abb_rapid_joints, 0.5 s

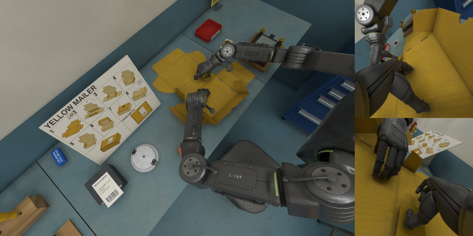R joints 51 17 -58 55 85 -47 -52, 611 -36 19, 7 16 -99, 41 89 17, 28, tips 13 11 90, 13 67 91, 5 37 62, -8 34 55, -18 33 50. L joints 52 34 -76 87 77 -44 -28, 505 54 13, 2 -2 -100, -33 94 -3, 81, tips 13 9 102, 17 -89 104, 3 -90 105, -10 -90 102, -23 -88 86. Torso joints 732. Base. Camera 287 425 800, 29 -24 -93, -69 -72 -3
T_ROB_R: MoveAbsJ [50.7,17.4,-57.7,55.3,85.2,-47.0,-51.7], vmax, fine, tool0;
T_ROB_R: g_MoveTo 28.2;
T_ROB_R: Set_thumb [12.8,11.1,90.4];
T_ROB_R: Set_index [13.0,67.1,91.1];
T_ROB_R: Set_middle [5.1,36.7,62.3];
T_ROB_R: Set_ring [-8.3,33.8,55.2];
T_ROB_R: Set_little [-17.9,32.7,50.2];
T_ROB_L: MoveAbsJ [52.1,34.2,-76.1,86.7,76.5,-44.2,-28.0], vmax, fine, tool0;
T_ROB_L: g_MoveTo 80.6;
T_ROB_L: Set_thumb [12.8,9.0,102.4];
T_ROB_L: Set_index [17.4,-88.9,103.7];
T_ROB_L: Set_middle [3.4,-90.1,105.1];
T_ROB_L: Set_ring [-10.3,-90.3,101.9];
T_ROB_L: Set_little [-23.3,-88.0,85.6];
Set_torso [731.6];
Set_base [0.0,0.0,0.0];

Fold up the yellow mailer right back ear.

T_ROB_R: MoveAbsJ [51.4,17.8,-57.9,56.7,84.4,-47.6,-49.6], vmax, fine, tool0;
T_ROB_R: g_MoveTo 28.0;
T_ROB_R: Set_thumb [13.8,11.4,90.2];
T_ROB_R: Set_index [13.6,67.8,91.8];
T_ROB_R: Set_middle [5.1,36.6,61.7];
T_ROB_R: Set_ring [-8.3,33.8,55.3];
T_ROB_R: Set_little [-17.7,32.7,50.3];
T_ROB_L: MoveAbsJ [52.0,33.0,-76.9,84.4,76.4,-44.9,-28.5], vmax, fine, tool0;
T_ROB_L: Set_thumb [11.0,5.7,103.6];
T_ROB_L: Set_middle [1.2,-89.3,107.2];
T_ROB_L: Set_ring [-10.3,-90.4,101.8];
T_ROB_L: Set_little [-23.2,-88.2,85.7];
Set_torso [730.1];
Set_base [0.0,0.1,0.0];
